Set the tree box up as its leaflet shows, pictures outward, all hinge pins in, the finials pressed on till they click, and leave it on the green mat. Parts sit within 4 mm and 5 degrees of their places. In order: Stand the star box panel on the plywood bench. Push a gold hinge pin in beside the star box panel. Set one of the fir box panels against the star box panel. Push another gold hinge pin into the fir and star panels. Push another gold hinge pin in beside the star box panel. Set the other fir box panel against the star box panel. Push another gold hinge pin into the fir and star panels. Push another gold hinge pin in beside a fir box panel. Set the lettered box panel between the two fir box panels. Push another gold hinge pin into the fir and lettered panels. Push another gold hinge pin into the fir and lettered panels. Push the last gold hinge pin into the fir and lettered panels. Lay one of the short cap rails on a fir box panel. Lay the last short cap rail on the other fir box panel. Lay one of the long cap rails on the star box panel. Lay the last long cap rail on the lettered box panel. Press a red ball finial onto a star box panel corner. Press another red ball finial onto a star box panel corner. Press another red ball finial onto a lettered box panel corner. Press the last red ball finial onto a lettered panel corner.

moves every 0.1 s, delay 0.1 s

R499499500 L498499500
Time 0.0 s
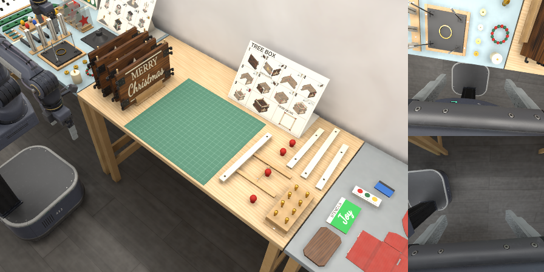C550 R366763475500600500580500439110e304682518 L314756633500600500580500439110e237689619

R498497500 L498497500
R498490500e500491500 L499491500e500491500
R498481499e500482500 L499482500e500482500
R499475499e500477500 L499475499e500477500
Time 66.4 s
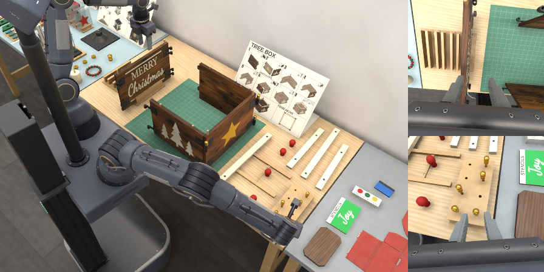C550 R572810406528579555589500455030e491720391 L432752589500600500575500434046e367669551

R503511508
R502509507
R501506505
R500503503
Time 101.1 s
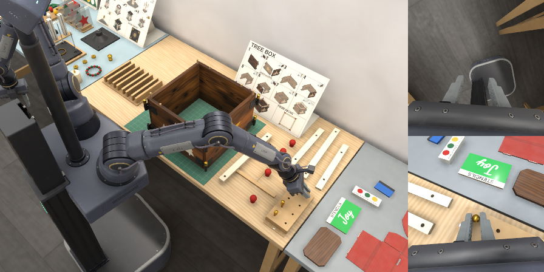C550 R598815437560579488480500402013e505717436 L298791534500600500595500532046e340667540

hold
hold
R500489500
R500477501
R499468501
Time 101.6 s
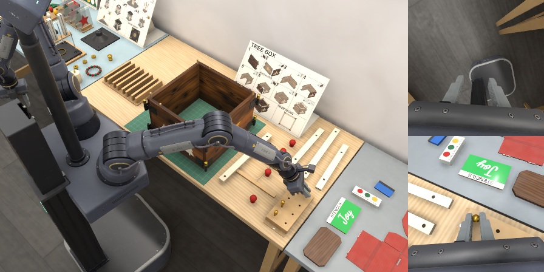C550 R599811437560579488480500402013e504714436 L298791534500600500595500532046e340667540

R496466501
R488462505
R476460512e479461502
R463464520e474457510
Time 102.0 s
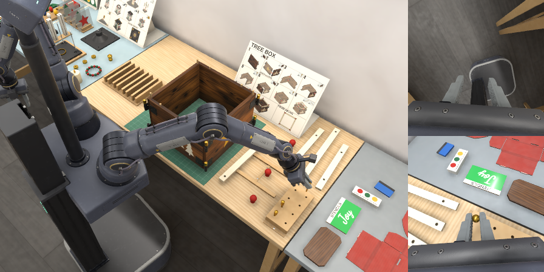C550 R595798439560579488480500402013e500706434 L298791534500600500595500532046e340667540

R453471524
R448474528
R447475528
R447475527500499500500
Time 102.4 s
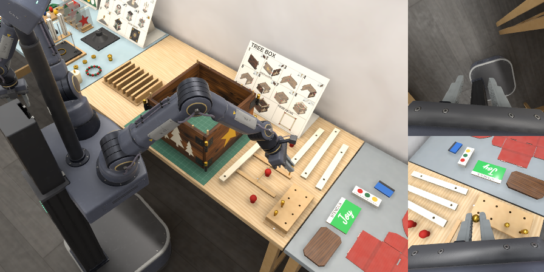C550 R574784451561579488480500402013e484684444 L298791534500600500595500532046e340667540

R447475526
R448476526e465474498
R448476527
R447475528
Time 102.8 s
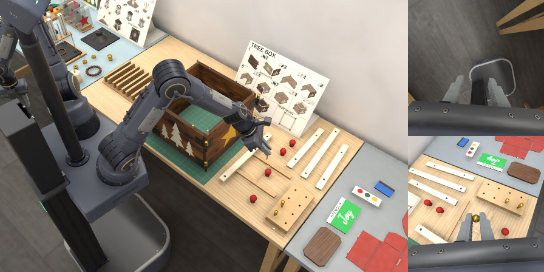C550 R552774463561578489481500402013e468672444 L298791534500600500595500532046e340667540

R448475527
R448475528
R449476527
R449476527500499501500
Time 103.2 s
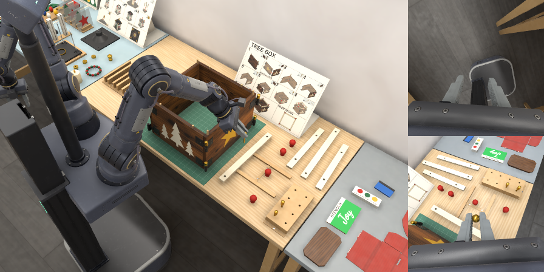C550 R532765474561578489481501402013e458666439 L298791534500600500595500532046e340667540

R449476527
R447475528
R448476528
R448479528499500500500
